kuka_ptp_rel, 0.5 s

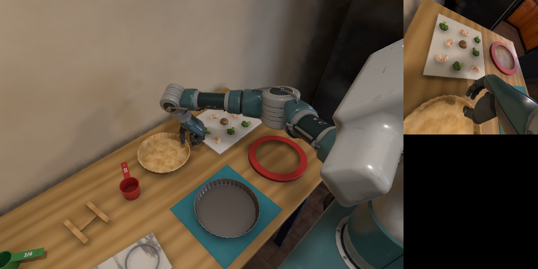R joints 72 29 -82 60 -113 99 -29, 627 -214 878, 14 26 -96, -48 -82 -29, 22, tips 15 28 124, 23 65 125, 6 66 125, -10 40 66, -21 39 59. Torso joints 746. Base. Camera 102 207 1603, 51 -47 -72, -68 -73 0

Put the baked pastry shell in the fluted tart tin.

PTP_REL {A1 -1.13, A2 -0.63, A3 -0.39, A4 -1.24, A5 -0.47, A6 -1.51, A7 -0.16}
GRIP(22.2)
